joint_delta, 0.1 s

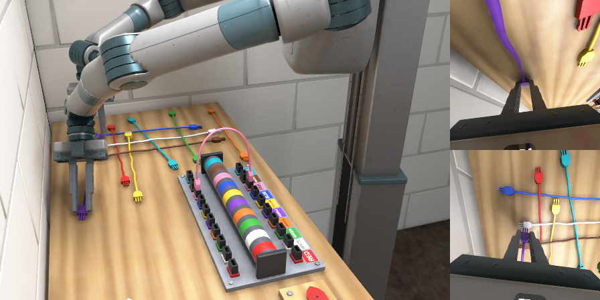R joints 72 30 -95 79 74 -76 -41, 669 -210 62, 1 -6 -100, -100 -6 0, 23. L joints 74 -3 -122 52 79 -90 -23, 645 128 22, -5 62 -78, -100 -7 0, 23. Torso joints 894. Base. Camera 312 1150 710, -2 -89 -46, -100 3 -1

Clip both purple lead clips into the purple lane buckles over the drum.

R507512513526520498481477 L541560531624516504565477 B500500500
